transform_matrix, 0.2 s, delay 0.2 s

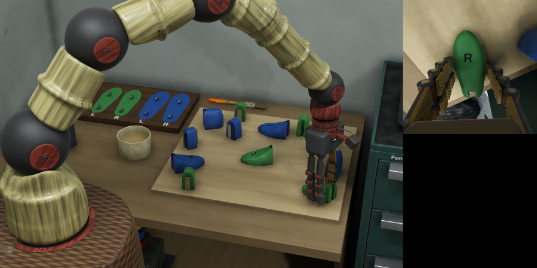R 480 -505 816, -4 -6 -100, 88 -47 -1, 51. Base. Camera -886 -600 1822, 81 24 -53, 27 -96 -2
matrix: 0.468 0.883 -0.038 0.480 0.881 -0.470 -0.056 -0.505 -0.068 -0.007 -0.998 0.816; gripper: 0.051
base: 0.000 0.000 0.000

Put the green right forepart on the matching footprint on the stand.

matrix: 0.472 0.881 -0.040 0.485 0.879 -0.474 -0.055 -0.495 -0.068 -0.009 -0.998 0.840; gripper: 0.042
